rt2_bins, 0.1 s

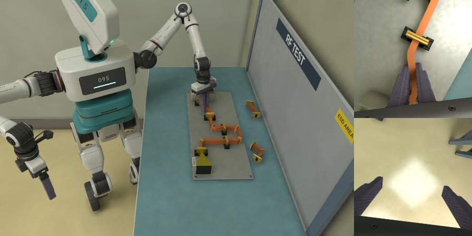R 456 -349 115, 2 -2 -100, 95 33 1, 124. L 262 476 32, 15 4 -99, 14 -99 -2, 12. Base. Camera 1235 -201 1019, -66 34 -67, 45 89 1

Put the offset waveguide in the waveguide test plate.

0 128 128 128 128 128 128 9 128 128 127 128 128 128 255 128 128 128
